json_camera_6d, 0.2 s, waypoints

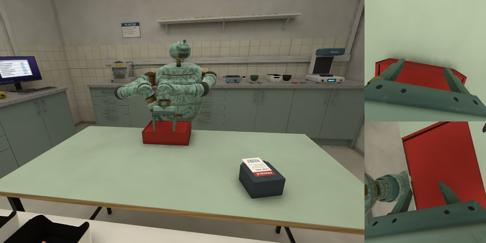R -125 -26 1115, 45 81 37, -13 47 -87, 69. L -99 36 969, -2 99 15, -99 -5 16, 100. Base. Camera 487, -2 -94 -35
{"right": {"position": [-0.125, -0.026, 1.115], "rotation": [0.882, -0.347, -0.320, -0.130, 0.473, -0.871], "gripper": 0.069}, "left": {"position": [-0.099, 0.036, 0.969], "rotation": [-0.160, 0.142, -0.977, -0.987, -0.046, 0.155], "gripper": 0.100}, "base": [0.000, 0.000, 0.000]}

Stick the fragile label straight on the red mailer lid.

{"right": {"position": [-0.156, -0.039, 1.097], "rotation": [0.908, -0.298, -0.294, -0.135, 0.457, -0.879], "gripper": 0.069}, "left": {"position": [-0.075, 0.006, 0.958], "rotation": [-0.232, 0.059, -0.971, -0.971, -0.077, 0.227], "gripper": 0.100}, "base": [0.000, 0.000, 0.000]}
